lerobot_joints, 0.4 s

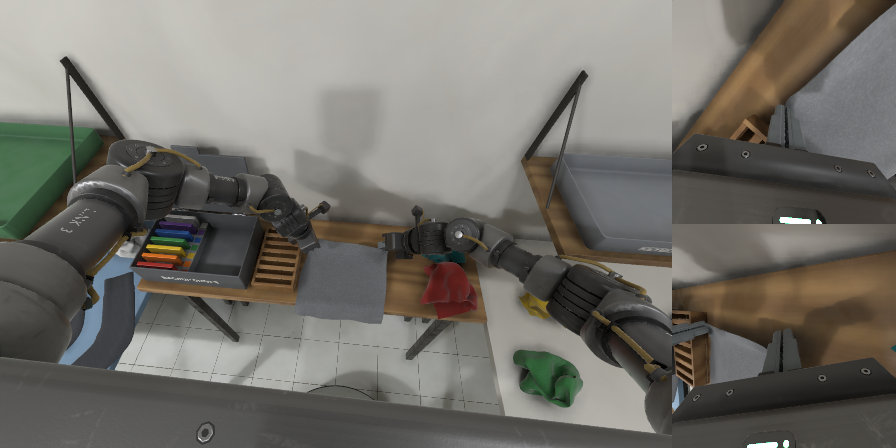R joints 44 23 -72 71 -34 -18 95, 589 -87 31, 35 49 -80, 28 -87 -41, 2. L joints 71 17 -118 74 -34 -18 82, 584 121 32, 30 -19 -94, -86 -49 -17, 2. Torso joints 893. Base. Head 6 54. Camera 123 7 778, 58 6 -81, 10 -99 0
{"right_j1.pos": 44.4, "right_j2.pos": 23.5, "right_j3.pos": -71.6, "right_j4.pos": 70.5, "right_j5.pos": -34.5, "right_j6.pos": -18.2, "right_j7.pos": 94.6, "right_grip.pos": 1, "left_j1.pos": 70.8, "left_j2.pos": 16.7, "left_j3.pos": -118.1, "left_j4.pos": 74.0, "left_j5.pos": -33.5, "left_j6.pos": -17.6, "left_j7.pos": 82.3, "left_grip.pos": 2, "t1.pos": 892.8, "forward.pos": 0.0, "left.pos": 0.0, "turn_left.pos": 0.0, "pan.pos": 5.8, "tilt.pos": 54.5}

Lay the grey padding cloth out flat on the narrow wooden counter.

{"right_j1.pos": 46.7, "right_j2.pos": 19.3, "right_j3.pos": -71.6, "right_j4.pos": 61.6, "right_j5.pos": -34.7, "right_j6.pos": -16.7, "right_j7.pos": 92.9, "right_grip.pos": 0, "left_j1.pos": 68.8, "left_j2.pos": 15.0, "left_j3.pos": -117.5, "left_j4.pos": 68.7, "left_j5.pos": -30.2, "left_j6.pos": -20.7, "left_j7.pos": 81.5, "left_grip.pos": 0, "t1.pos": 892.9, "forward.pos": 0.0, "left.pos": 0.0, "turn_left.pos": 0.0, "pan.pos": 5.8, "tilt.pos": 54.5}
